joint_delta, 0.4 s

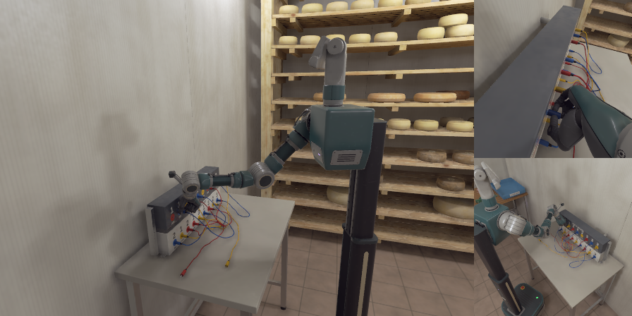R joints 41 -1 -25 59 -17 -98 141, 663 -133 154, 48 4 -88, -36 -90 -24, 0, tips 15 38 104, 18 59 108, 7 45 62, -10 43 56, -22 42 51. Torso joints 867. Base. Camera 411 1026 733, -1 -96 -27, -100 1 -2

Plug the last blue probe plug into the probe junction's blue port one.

R493508491521507493502500t501503498i501495498m500500500r500500500l500500500 B501500500
